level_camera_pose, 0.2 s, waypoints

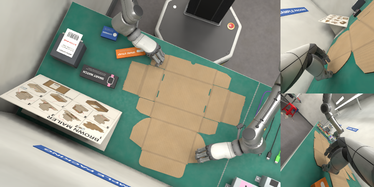R 66 1387 351, 26 87 -42, 76 -45 -47, 31, tips 15 27 134, 25 74 135, 6 74 135, -11 74 131. L 269 1387 -80, -41 86 -30, 89 45 8, 31, tips 15 -27 134, 25 -74 135, 6 -74 135, -11 -74 131. Base. Camera 1414, 0 99 14, 100 0 0
R516847338526587458576455453031t500500500i500500500m500500500r500500500 L567847230459586470589545508031t500500500i500500500m500500500r500500500 B500500500

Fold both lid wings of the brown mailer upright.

R517847338527587458575454453033t499498501i500499500m500499501 L566848230459586471589545508033t499502500
